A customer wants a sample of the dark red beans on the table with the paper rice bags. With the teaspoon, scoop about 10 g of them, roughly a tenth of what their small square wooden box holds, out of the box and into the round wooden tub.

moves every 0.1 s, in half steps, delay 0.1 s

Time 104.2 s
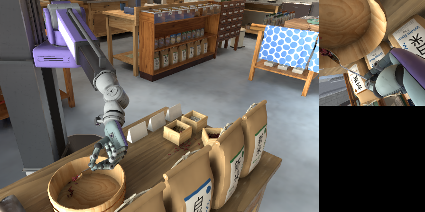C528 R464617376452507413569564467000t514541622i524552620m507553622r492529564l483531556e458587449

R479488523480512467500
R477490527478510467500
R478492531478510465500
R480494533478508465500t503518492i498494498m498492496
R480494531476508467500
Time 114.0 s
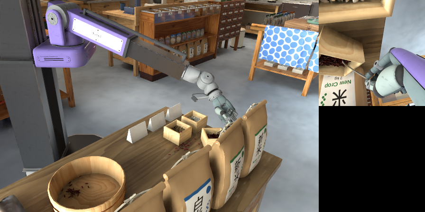C528 R579637465523506403549586517000t514541622i523553621m505553622r492529564l483531556e535601517

R507492514491486523500
R509492516489486525500
R509492518489484527500
R507490518487482527500
R505486516487482525500
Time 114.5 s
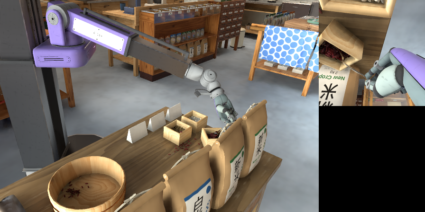C528 R582637469532504405530594514000t514541622i523554621m505553622r492529564l483531556e538599520

R501484516487482523500
R499482516487482523500
R497480516485480525500i498490496m501493496
R495478514481480525500
R491478511479482525500
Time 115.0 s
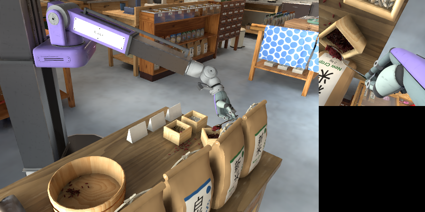C528 R583633473548502412505600505000t514541622i523554621m505553622r492529564l483531556e538597524

R488478509479484525500
R488478507479486525500
R488480505481488523500
R492484504485490517500
R494490502491494511500
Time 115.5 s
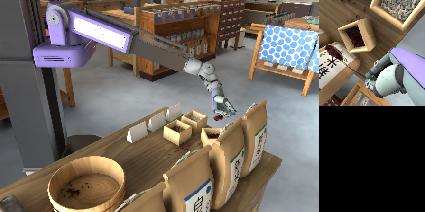C528 R581628476559500419484598488000t515541622i522553621m507553622r492529564l483531556e536595527

hold
R498498500498500502500
R498498500
hold
hold
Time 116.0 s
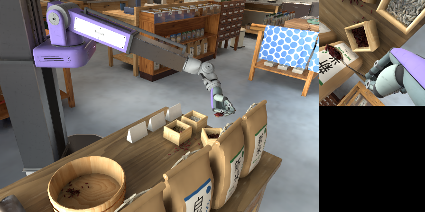C528 R581627476561499421480596483000t515541622i522553621m507553622r492529564l483531556e535595528

hold
R494498492500502500500
R487498485
R474496471500506500500
R462496462500510500500
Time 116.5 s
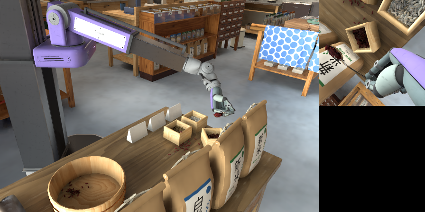C528 R580627475561499420479596483000t515541622i522553621m507553622r492529564l483531556e535595527

R449494447500514500500
R442496435500516498500
R438496429500518498500
R436496429500518500500
R438494431500518500500
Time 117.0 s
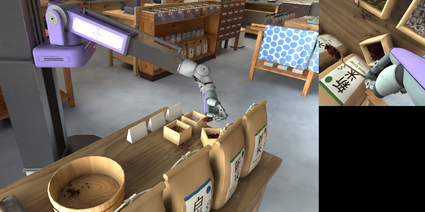C528 R570627463553499415479597485000t515541622i522553621m507553622r492529564l483531556e528594518

R438494431500516500500
R438494429500518498500
R436496429500518500500
R438496429500518500500
R438496429500518500500
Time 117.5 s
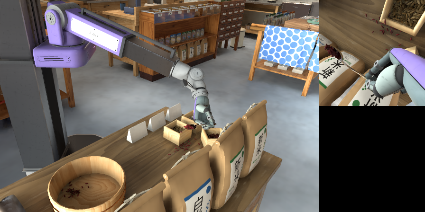C528 R553626444539499408477597489000t515541622i522553621m507553622r492529564l483531556e521593505

R438494431500518498500
R438494431500518498500
R436494429500518500500
R438494429500518500500
R438496429500516500500
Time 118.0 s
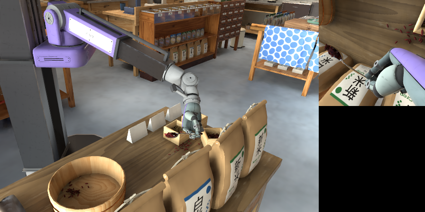C528 R539625429527499404477597492000t515541622i522553621m507553622r492529564l483531556e514593490

R438496429500516498500
R438494429500518500500
R438494431500518500500
R440494429500518500500
R438496431500516498500
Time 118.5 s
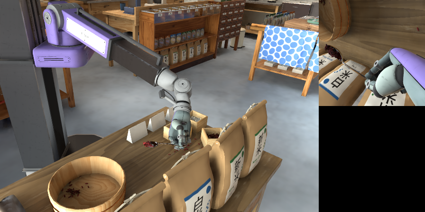C528 R522624409511499401476597496000t515541622i522553621m507553622r492529564l483531556e507592475

R438494429500518498500
R438496431500518500500
R440494429500518500500
R438496429500516500500
R438494429500516500500
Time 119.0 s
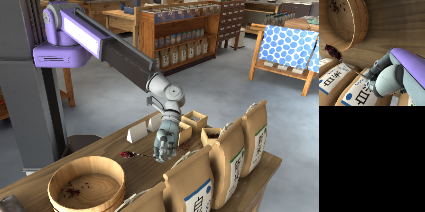C528 R507623392497499400476597500000t515541622i522553621m507553622r492529564l483531556e501591458

R438496431500516500500t501517493i499491497
R438494429498518498500
R440494433498518496500
R451494445497516484500
R466496460496514472500t501518492i499493498
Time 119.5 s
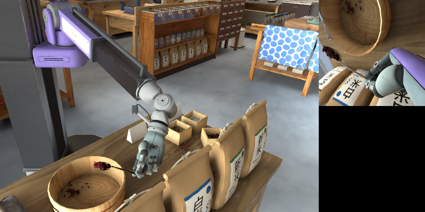C528 R491623374482499402478597503000t514541622i523553621m507553622r492529564l483531556e494591441

R481496477496512464500
R491498490494510462500
R496498498494508460500
R496498498492508460500
R494494498492510460500
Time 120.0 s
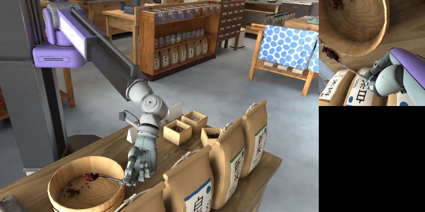C528 R486623368473502404506600500000t514541622i524552621m507553622r492529564l483531556e487588435

R492494500490512460500
R490492503490512462500
R488492503488512463500
R486490503488512463500
R486490503488512463500
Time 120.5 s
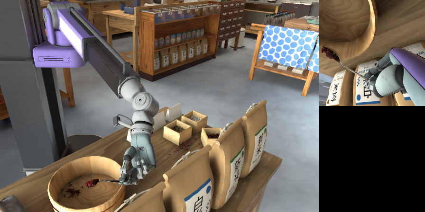C528 R484622368465504406534594491000t514541622i524552621m507553622r492529564l483531556e480587436

R486490507488512463500
R485488511486512465500
R483486515484514465500
R481484517484514465500
R479484517484514465500
